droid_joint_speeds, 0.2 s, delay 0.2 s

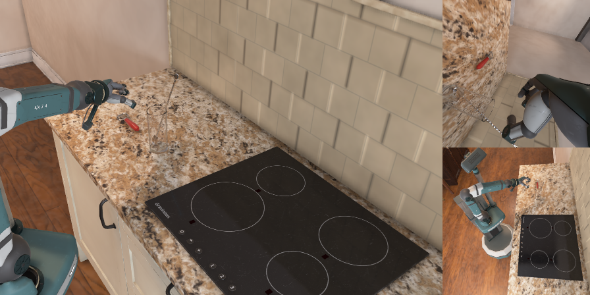R joints -77 -8 118 1 -69, 211 525 211, 70 53 -48, -57 82 7, 29, tips 16 17 107, 16 78 108, 6 44 74. Torso joints 491. Camera 642 -645 879, -11 82 -57, 99 15 3

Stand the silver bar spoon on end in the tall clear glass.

done
